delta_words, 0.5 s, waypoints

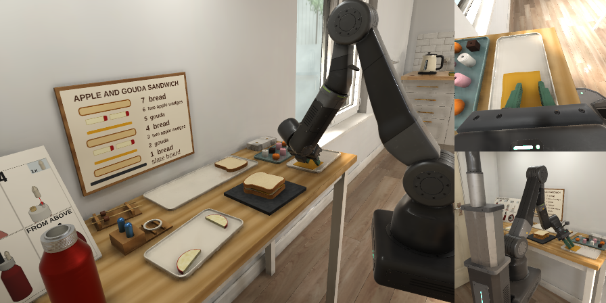R 309 421 1007, 49 71 51, 72 0 -69, 34. Base. Camera 1294, -2 34 94, 100 7 0

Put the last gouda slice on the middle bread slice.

R down 2 ccw 1 close 10 B500500500
